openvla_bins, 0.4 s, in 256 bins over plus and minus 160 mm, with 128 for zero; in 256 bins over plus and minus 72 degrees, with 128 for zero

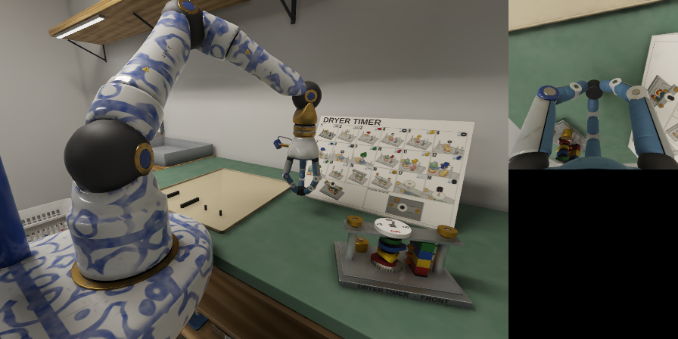R 135 52 672, 0 96 30, 96 -8 27, 22, tips 0 -18 146, 17 10 146, -17 9 146. Base. Camera 320, 0 -96 -29

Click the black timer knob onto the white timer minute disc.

165 129 46 128 128 128 12 128 128 128 129 129 128 127 129 129 128 128 128
